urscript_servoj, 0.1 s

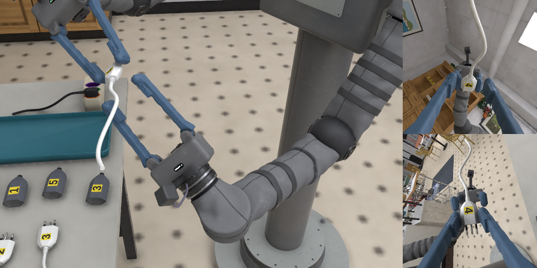R joints 64 17 -30 74 -122 113 -36, 614 -7 306, -8 84 -53, 67 -35 -65, 34. L joints 28 -5 7 74 -87 90 -57, 621 54 280, 21 -76 62, -67 35 65, 52. Camera 875 549 658, -49 -59 -64, -77 63 0
servoj([1.1201, 0.2904, -0.5226, 1.2933, -2.1362, 1.9685, -0.6208]) # right
rq_move(184) # right
servoj([0.4899, -0.0845, 0.1236, 1.2976, -1.5243, 1.5656, -0.9926]) # left
rq_move(147) # left

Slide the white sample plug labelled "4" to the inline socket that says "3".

servoj([1.1196, 0.2904, -0.5218, 1.2938, -2.1358, 1.9678, -0.6209]) # right
rq_move(255) # right
servoj([0.5118, -0.1141, 0.1094, 1.3081, -1.5371, 1.5207, -0.9607]) # left
rq_move(155) # left
